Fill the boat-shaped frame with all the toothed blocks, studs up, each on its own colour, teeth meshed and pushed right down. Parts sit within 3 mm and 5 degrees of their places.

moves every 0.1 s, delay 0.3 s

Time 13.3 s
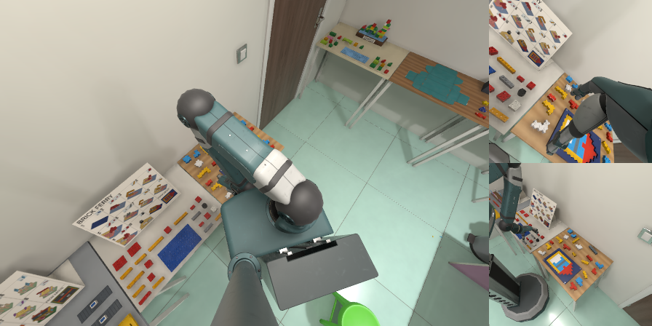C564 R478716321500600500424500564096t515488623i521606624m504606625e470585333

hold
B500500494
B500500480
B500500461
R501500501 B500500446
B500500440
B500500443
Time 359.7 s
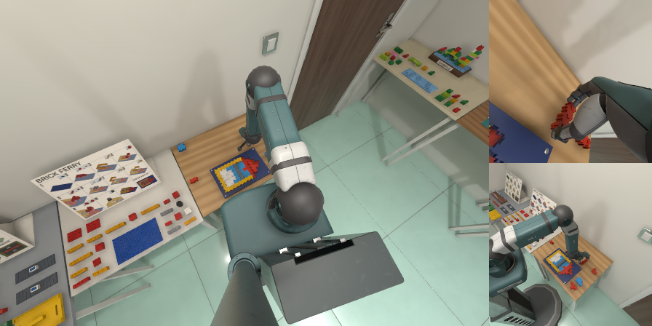C564 R502729397516598509454499589060t517507625i521582626m504581626e513589361

R507502445500497499500
R507505445500496499500
R507508446500496499500
R506507457499497499500
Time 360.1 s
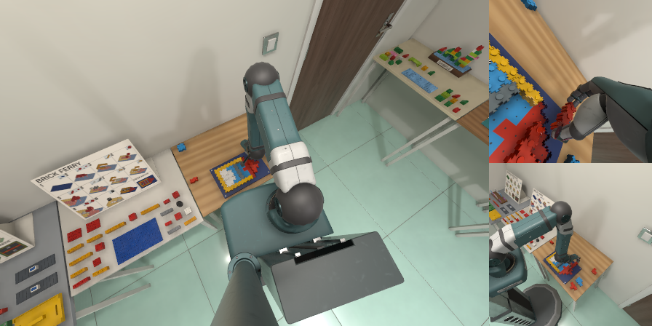C564 R506728374517598510450500587060t517507625i521582626m504581626e510589360

R504505471499497499500
R502503486
hold
hold
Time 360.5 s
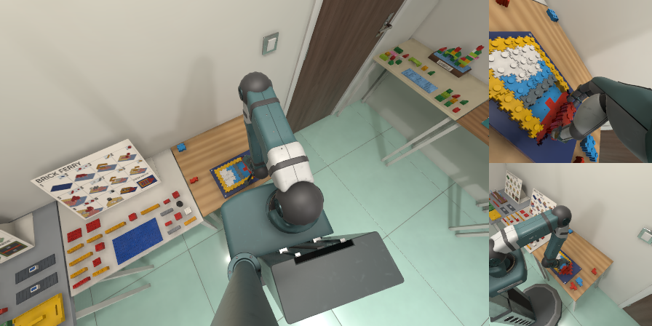C564 R508730354517598510446501584060t517507625i521582626m504581626e507598361

hold
hold
hold
hold
R500503500
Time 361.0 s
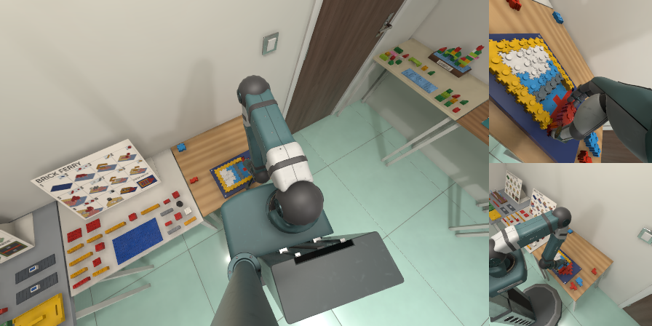C564 R509731352518598510445501583060t517507625i521582626m504581626e506598361

R499506499501499500500
R499506499
R500504500
hold
R500501501
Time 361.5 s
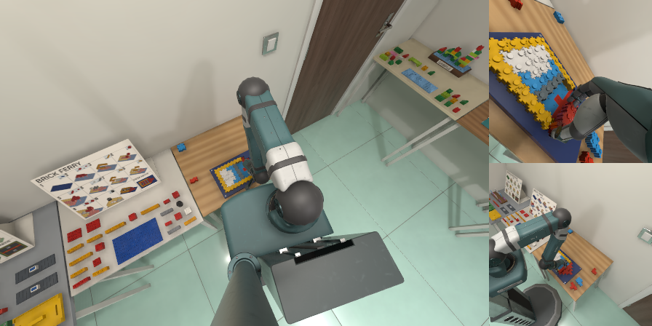C564 R508733352518598511444501583060t517507625i521582626m504581626e506601361

hold
R499501500
R500501499
hold
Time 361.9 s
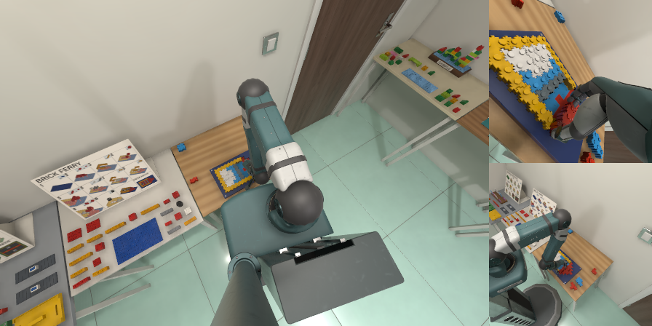C564 R508734352518598511444501583060t517507625i521582626m504581626e506601361

R501501499
R501501500
R500503500
R500505500
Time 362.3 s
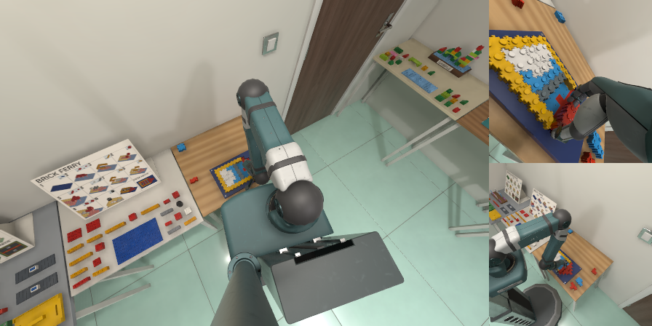C564 R508734352518598511444501583060t517507625i521582626m504581626e506602361

R500505500
hold
hold
R500502500
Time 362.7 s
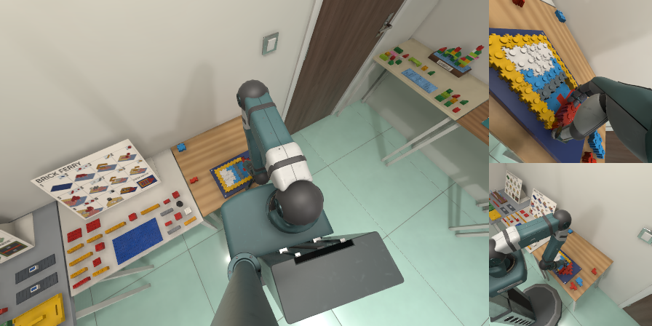C564 R508735352518598511444501583060t517507625i521582626m504581626e506603361

hold
hold
Rt499502500i500501500m501492499
Rt500501500i500501500m500497500
Rt500499500m500501500
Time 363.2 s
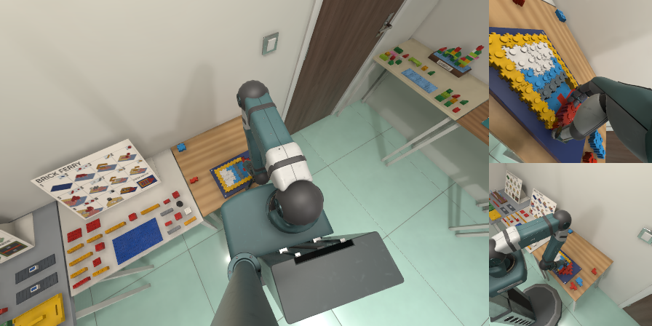C564 R508735352518598511444501583060t516507625i521582626m504581626e506603361

Rt500498500i500503500m500504500
Rt500496500i500505500m500505500
Rt500493500i500510500m500512499
Rt499497500i500507500m500509499
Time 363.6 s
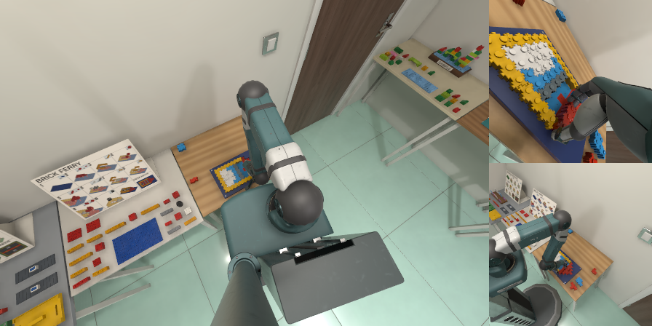C564 R508735352518598511444501583063t516505625i521583626m504582626e506603361

Rt499500500m500505500
R500498500
R500489500m500499500
R501480499499501501500
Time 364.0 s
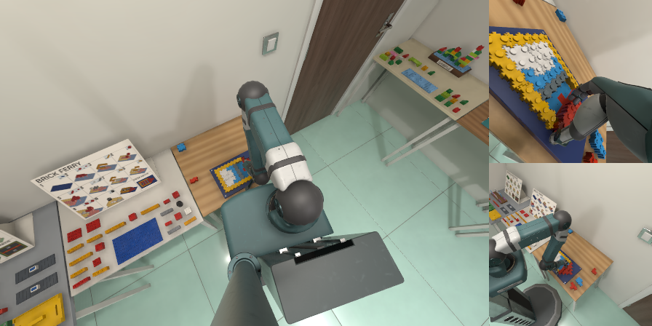C564 R508736352518598511444501583078t516499625i521592626m504593625e506604361

R505481491495509504500
R510488482490518508500
R512495478488523510500
R511500479488522509500
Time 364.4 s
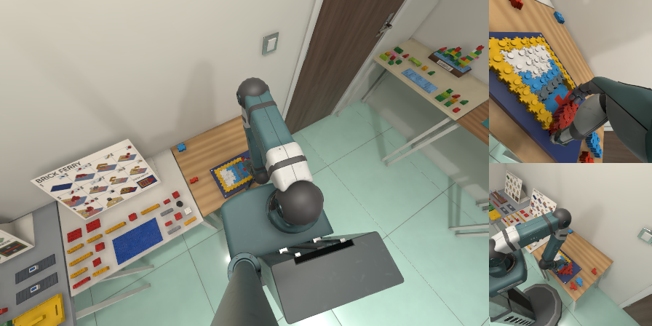C564 R509730351517598510446501584076t515501625i521592626m504592625e507597361

R507503486493514506500
R503505494497506502500
R500508499
R500510501
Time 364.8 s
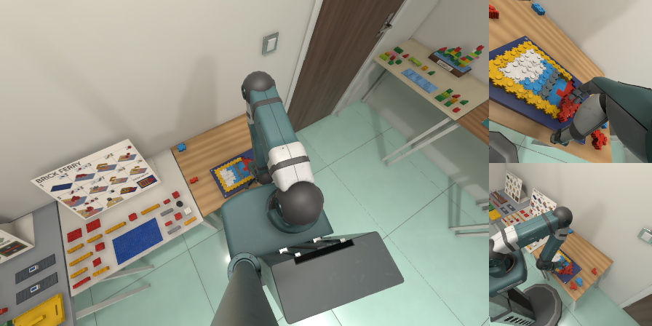C564 R512728342504599491472510596076t515501625i521592626m504592625e511596362

R500510500
R500510500i500499500m501500500
R500512499i500499500
R500514499
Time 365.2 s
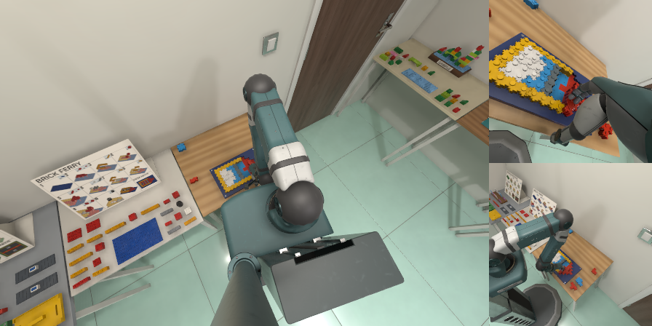C564 R513732341503599489475511596076t515501625i521593626m503592625e511600362

R500511499m501502502
hold
Ri499500500m501503502
Rm501504502
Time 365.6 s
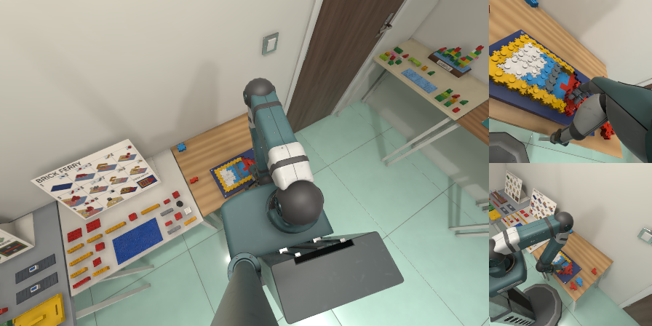C564 R513734342502600492475508596075t515501625i522592625m504590624e511603363

hold
R499505499m501505502
R499494500m501505502
R500483501
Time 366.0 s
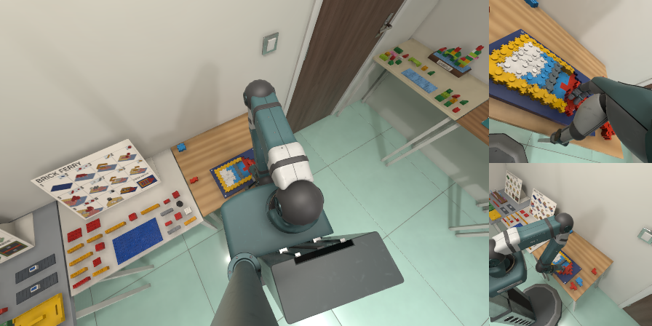C564 R513734342502600493475508596075t515501625i522592625m504590624e511604363

R500484501i498500500m501503501
R501493498499500500500i500501500m500499500
R504500490500501500500i501500500m499498499
R508503483500502500500i501500500m499497499
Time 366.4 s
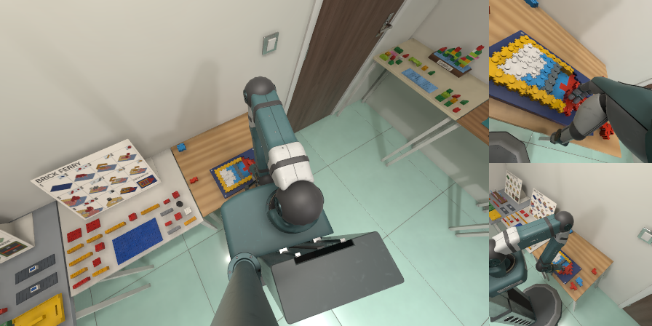C564 R513730342503599490475510596077t515501625i521592625m505595627e512597362

R506504486
R503506495
R500508500
R500510500
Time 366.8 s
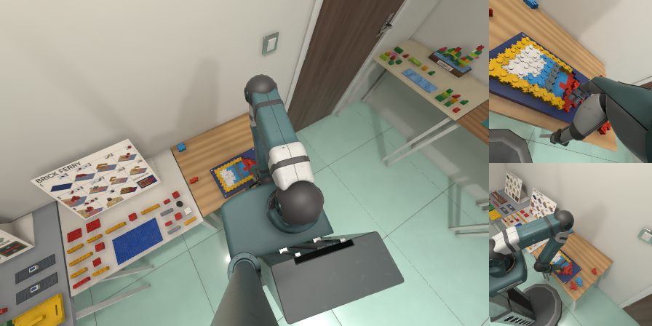C564 R515730337502599490476511597076t515501625i521592625m504593626e513602363

R500511499
R500511499
R500510499m500500501
Rm500501502
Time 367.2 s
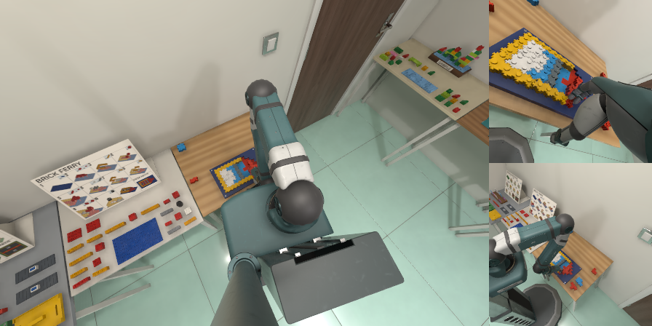C564 R515733337502600490476510597076t515501625i521592625m504592625e513605363

hold
Rm499502503
R500506498t500504500i500494500m499494503
R499498498t500510500i500488500m499487502
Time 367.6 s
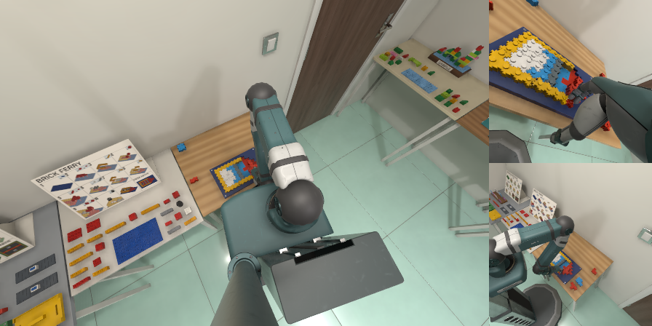C564 R515734337502600493476507597075t515501625i521592625m505591623e513607364

R498490499t500510500i500488500
R489490505497496500500t500510500i500495500m500495500
R477494511498491499500t500498500m501500500
R461499519498487499500t500508499i500493499m500496499
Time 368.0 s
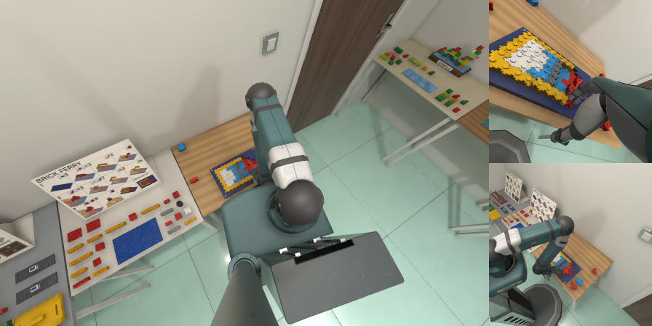C564 R515733337502600492476509597062t515507625i521584625m504584625e512604363

R449500525498485499500t500502500i500497500m500497500
R442499528498485499500t500504499
R441498527498486499500t500510499i500494500m500497500
R441499527499488500500t500501500i500501500m500501500
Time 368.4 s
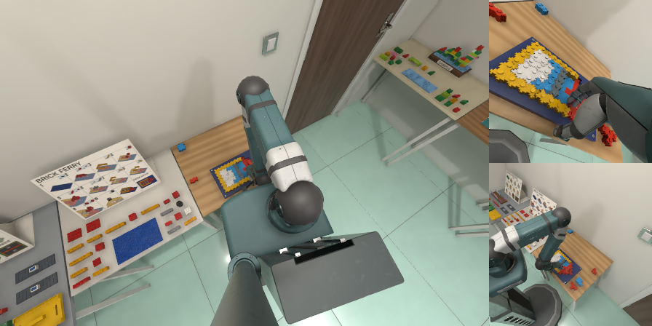C564 R504731343504599489463512592050t515513625i521578625m504579625e499594357

R441499527499489500500m500501500
R441499528499491499500i500504500
R442499527499492499500
R442499527499493500500
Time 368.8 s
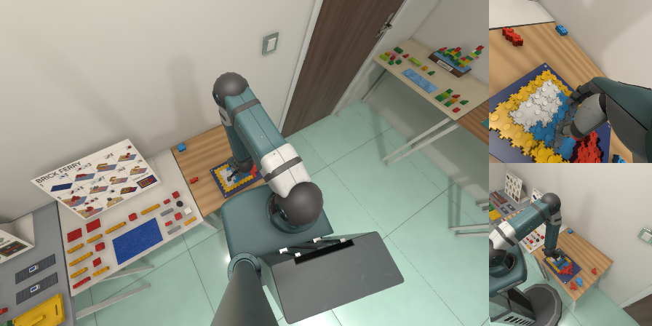C564 R480731355508599488446514583042t515519624i521576625m504577625e486587349

R442499527499494500500t500499500
R442499527499494499500
R442499528499495499500
R443499528499495499500
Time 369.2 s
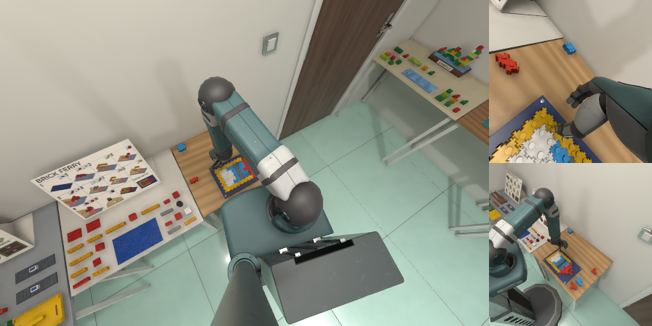C564 R455731367511599487437517575047t515516624i521578625m504578625e479587343

R443500528499496500500
R443499528500496500500
R445499527500497500500
R455499522500497500500
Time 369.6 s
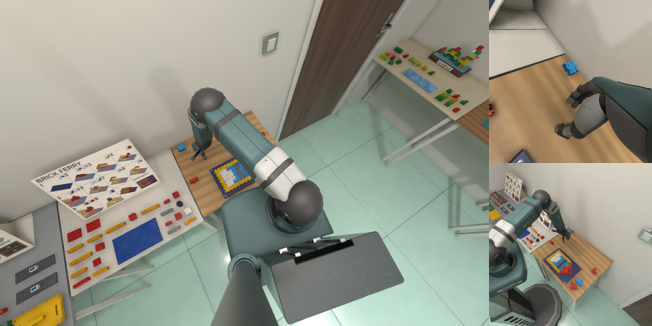C564 R431730379514598486431520570048t515515624i521578625m504578625e473596340

R468499515500498500500
R484499508
hold
hold
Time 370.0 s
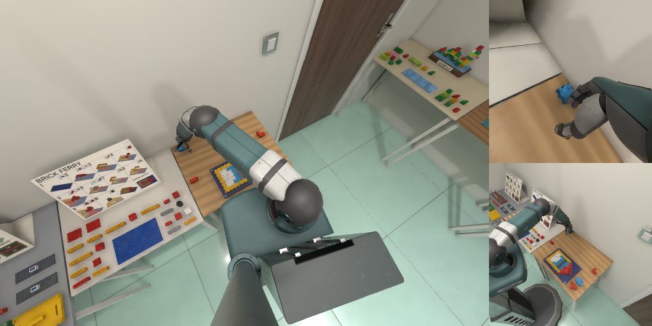C564 R411730389516598485428522566048t515515624i521578625m504578625e470610338

R500500500
hold
hold
hold
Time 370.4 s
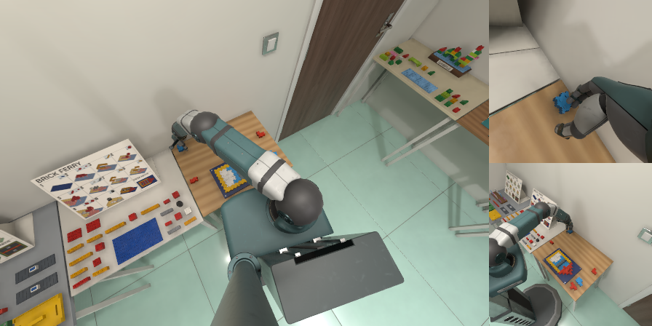C564 R408730390516598486428521566048t515515624i521578625m504578625e470611338

hold
R500507500
R500513500
R500514500
R500510500
R501505499
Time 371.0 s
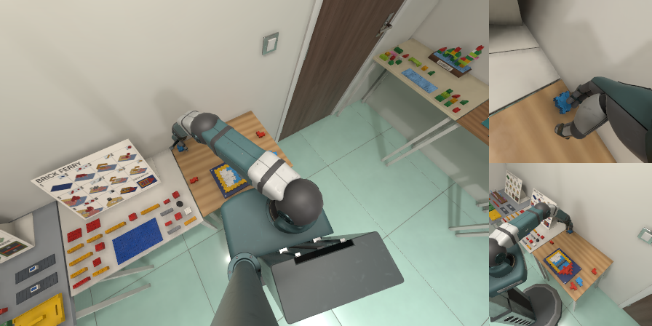C564 R408733390516598486428521566048t515515624i521578625m504578625e470614338

R504504496
R509503493m500502501
R512503490
R513503488m500502502
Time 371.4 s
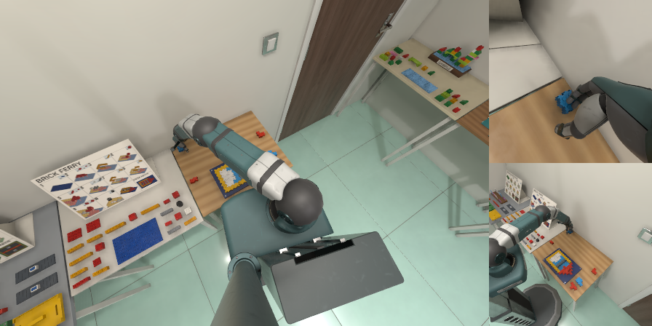C564 R408735390515598486428520566047t515515624i521578625m504577624e470616338

R512503489m500502502
R508503493m500502502
R505504496m500502502
hold
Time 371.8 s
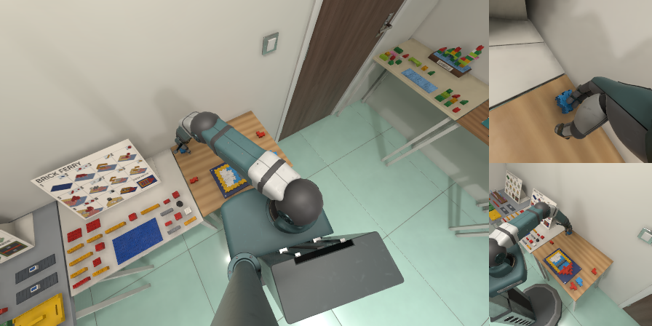C564 R412735386515598487428520566047t515515624i521578625m504578625e470610338

Rm499504502
hold
hold
Rm500506502
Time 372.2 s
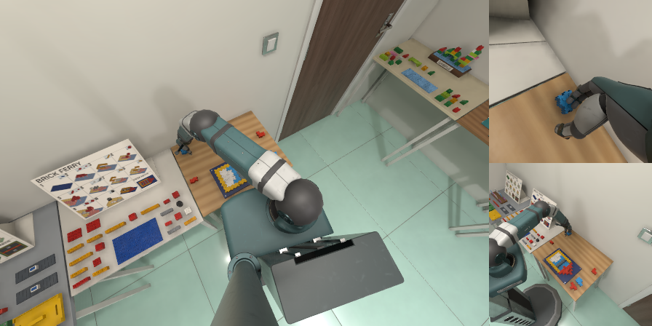C564 R413735386515598487428520566047t515515624i521578625m504576625e470609338

R501500499t500497500i500503500m500510502
R501493499m500511502
R498490502500504503500m500511501
R492493508502513511500m500502500
R489498513503518517500m500496499
R489501514503519519500
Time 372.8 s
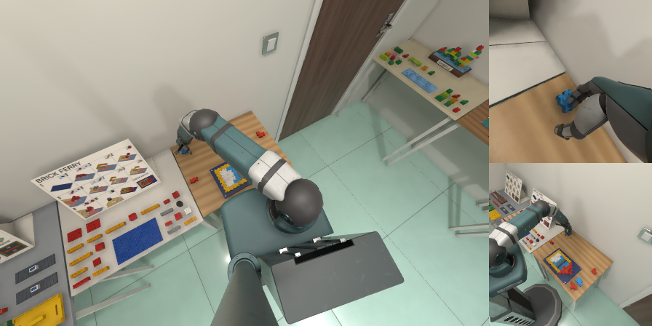C564 R414733385515598486428520567054t515513624i521581625m504585627e470607338

R492501512502515516500m500496499
R496501506501507509500
R500501501501502503500
hold
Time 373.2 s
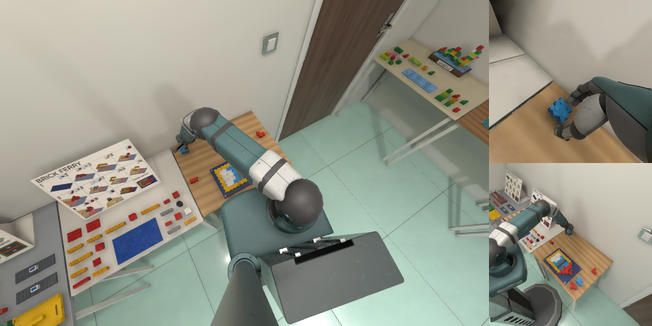C564 R408732391488599489444502583054t515513624i521581625m504583626e471609339

hold
hold
hold
hold
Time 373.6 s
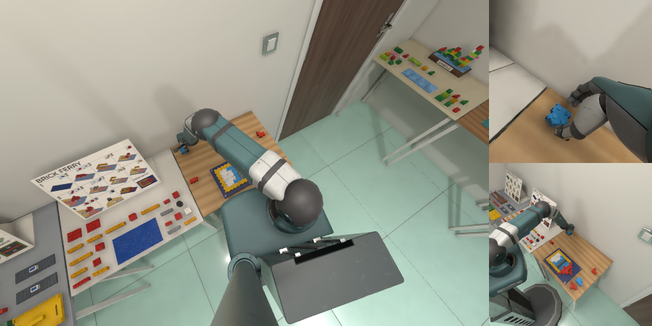C564 R408732392483598491447499585054t515512624i521581625m504582625e471609339

R498507502
R497514504
R498518504
R500517502
R501510500
hold
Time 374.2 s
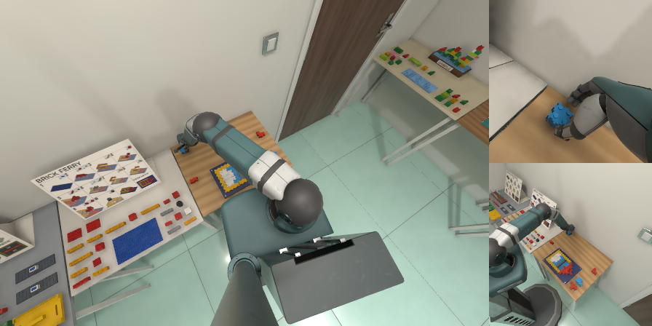C564 R407737393483598491447499585054t515512624i521581625m504582625e472615339

R500500500
hold
Rt500505500i500495500m500495500
hold
Rm500495500
Rt500503500m500499500
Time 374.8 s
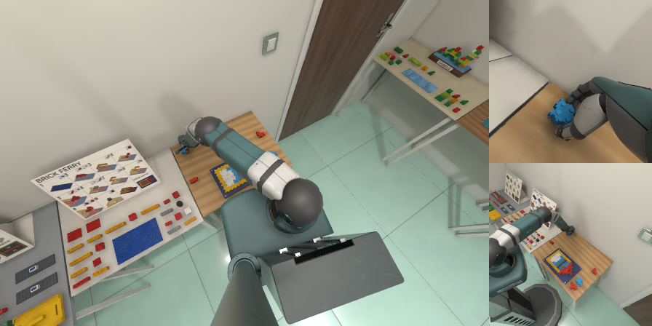C564 R407740393483598491447499585054t515513624i521581625m504582625e472618339

R500500500501498499500t500499500
R499499500503493496500t500503500i500497500m500498500
R498499499507487492500t500501500i500499500m500499500
R498499498512478489500t500501500
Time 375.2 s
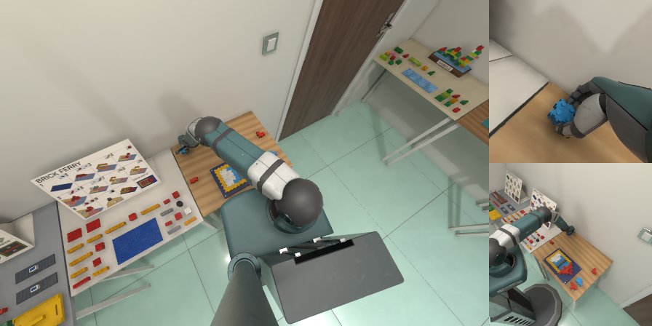C564 R407740393483598491447499585044t515517625i521576625m504577625e472618339

R498500497515473487500
R498500497514475488500
R498500497510481491500
R499500498506490495500
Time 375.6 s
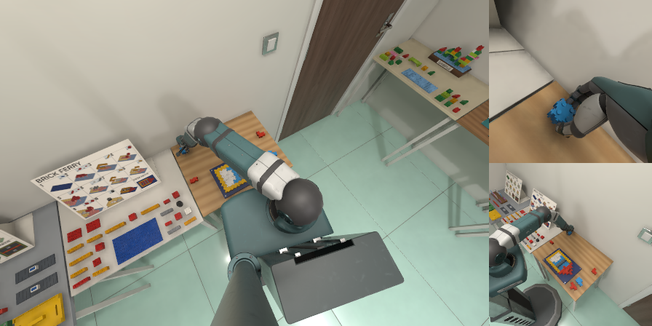C564 R407740393497600501428497569043t515518625i521576625m504576625e471618338

hold
hold
hold
Rt500497500i500503500m500503500
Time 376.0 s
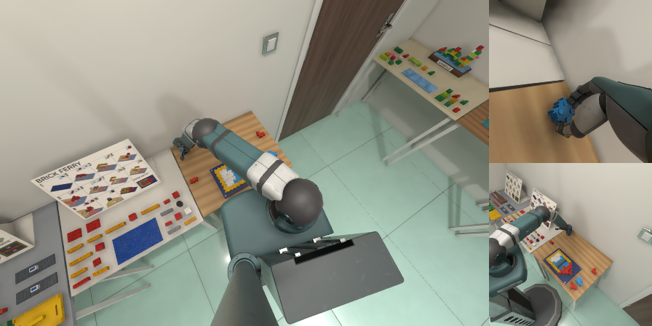C564 R407740392506599515414498551043t515518625i521576625m504576625e470618337

hold
Ri500502500m500502500
hold
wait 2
Rt501504500i500494500m500494500
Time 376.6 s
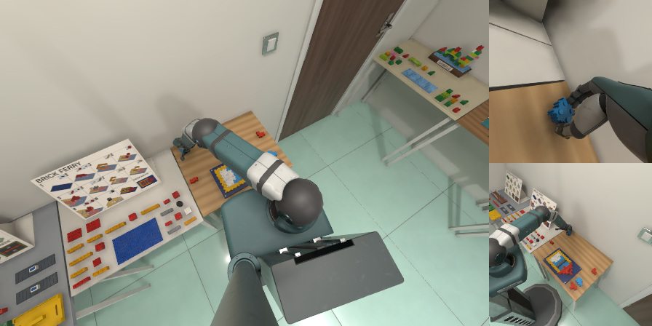C564 R406740392506599515414498551048t515515625i521578625m504578625e470618337

hold
Ri500494500m500494500
Rt500503500i500494500m500494500
Rt500506499m500494499
Rt500508499i500495500m500493499
Rt501511498i500494500m500493499
